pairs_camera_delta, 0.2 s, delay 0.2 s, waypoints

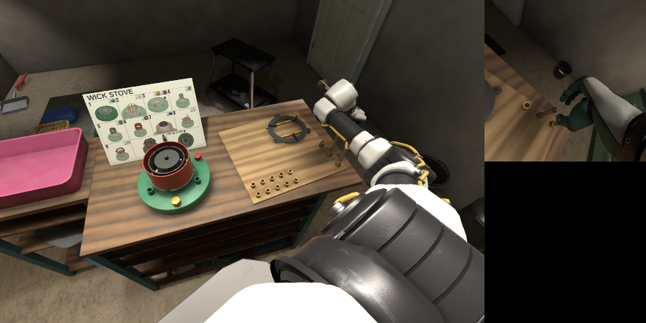R 387 -128 861, 1 62 78, 89 -36 28, 26, tips 15 26 124, 23 67 125, 7 67 125, -10 40 66, -21 39 59. Base. Head -39 52. Camera 775, 0 -62 -79

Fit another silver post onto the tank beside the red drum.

position x=-1 y=+0 z=+0 rotation rx=+0.1 ry=+0.0 rz=-0.1 grip=+1 thumb thumb_x=+0 thumb_y=+0 thumb_z=+0 index index_x=+0 index_y=+1 index_z=+0 middle middle_x=+0 middle_y=+0 middle_z=+0 ring ring_x=+0 ring_y=+1 ring_z=-1 little little_x=+1 little_y=+0 little_z=-1 | base forward=+0 left=+0 turn_left=+0.0 | head pan=+0.1 tilt=+0.0
